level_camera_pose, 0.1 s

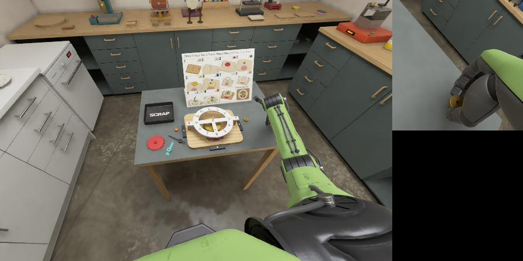R 395 618 534, 0 100 0, 86 0 51, 19, tips 15 29 124, 21 63 125, 4 64 125, -12 58 121. Base. Camera 669, 0 79 61, 100 0 0
R599654384500600500586500551019t500500500i500500500m500500500r500500500 B500500500

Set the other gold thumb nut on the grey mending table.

R609658382501600500591499542004t500513496i499491497m501494498
